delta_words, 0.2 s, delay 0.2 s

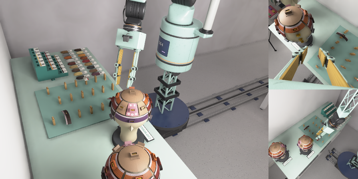R -7 561 834, -10 91 -39, -90 8 42, 52. Camera 788, 5 59 81, 100 -8 0

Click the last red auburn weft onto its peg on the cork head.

R left 25 down 49 away 32 tipaway 9 cw 15 tipright 4
